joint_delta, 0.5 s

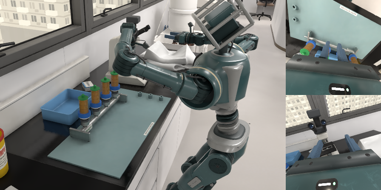R joints 69 103 -68 126 2 -24 -88, 496 -429 1191, 100 1 -1, 1 -100 1, 72. L joints 114 34 -92 95 -68 99 -100, 449 131 1135, 0 -1 -100, -31 95 -1, 25. Torso joints 401. Base. Camera -269 1227 1662, 44 -77 -45, -86 -51 3

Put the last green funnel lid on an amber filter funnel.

done
